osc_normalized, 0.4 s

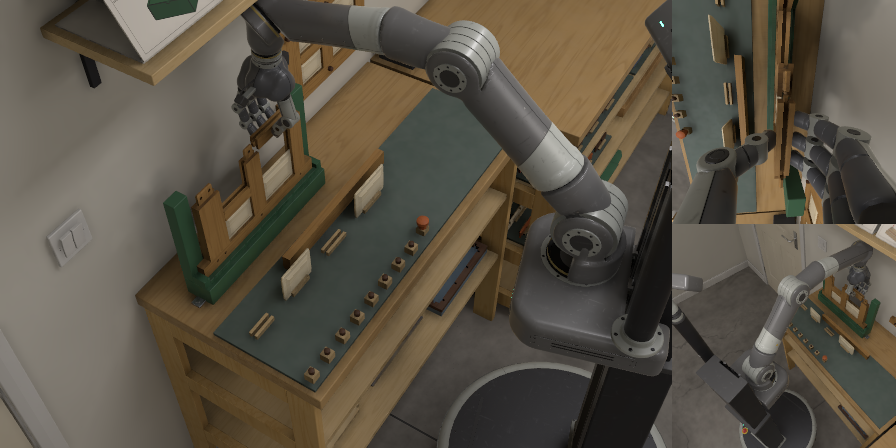R 732 -111 284, 10 -2 -100, 96 -27 10, 14, tips 0 -20 176, 30 17 178, 0 17 178, -30 17 178. Base. Camera 113 1133 1505, 24 -62 -75, -95 -31 -5

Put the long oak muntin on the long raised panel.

[0.008, -0.003, -0.054, 0.000, 0.000, 0.007, 1.00, 0.000, 0.000, 0.000, 0.000, 0.000, 0.000, 0.000, 0.000, 0.000, 0.000, 0.000, 0.000, 0.000, 0.000, 0.000]
